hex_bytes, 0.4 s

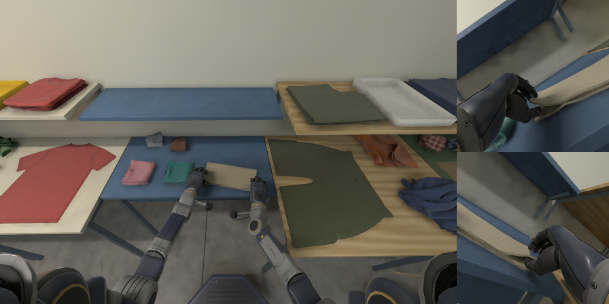R 120 732 434, 3 70 71, 10 -71 70, 20, tips 15 29 125, 21 64 125, 4 64 125, -12 64 122, -27 67 109. L -121 735 487, 20 71 68, -10 70 -71, 20, tips 15 -29 125, 22 -64 125, 4 -64 125, -13 -65 122, -28 -67 109. Base. Head 0 48. Camera 1567, 0 75 67, 100 0 0

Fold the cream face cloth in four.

7D87F37E381F7FD7FFCA48008008008008008008008008008008008008008008007F180C7E0800800800CA2800800800800800800800800800800800800800800800800800800800800
